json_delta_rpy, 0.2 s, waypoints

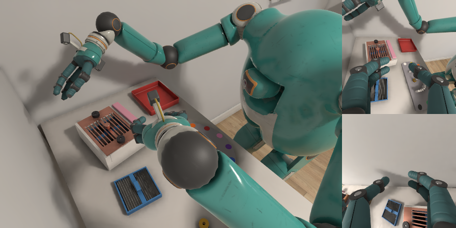R 701 -72 290, 61 68 -41, 52 -73 -45, 40, tips 0 -30 145, 12 27 147, -12 27 147. L 506 85 278, -3 -84 -54, -99 -5 14, 40, tips 0 29 145, 12 -28 147, -12 -28 147. Base. Camera 589 418 629, -24 -68 -69, -95 32 2

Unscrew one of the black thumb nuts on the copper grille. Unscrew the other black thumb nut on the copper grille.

{"right": {"position": {"x": 1.3, "y": -18.5, "z": -42.2}, "rotation": {"roll": -7.6, "pitch": 15.6, "yaw": -4.2}, "thumb": {"thumb_x": 0.0, "thumb_y": 0.2, "thumb_z": 0.1}, "index": {"index_x": 0.0, "index_y": 0.4, "index_z": 0.1}, "middle": {"middle_x": 0.0, "middle_y": 0.4, "middle_z": 0.1}}, "left": {"position": {"x": 24.4, "y": -39.7, "z": -36.2}, "rotation": {"roll": 13.4, "pitch": -1.6, "yaw": -3.0}, "thumb": {"thumb_x": 0.0, "thumb_y": -0.1, "thumb_z": 0.2}, "index": {"index_x": 0.0, "index_y": -0.1, "index_z": 0.4}, "middle": {"middle_x": 0.0, "middle_y": -0.1, "middle_z": 0.4}}, "base": {"forward": -0.2, "left": -0.1, "turn_left": 0.0}}
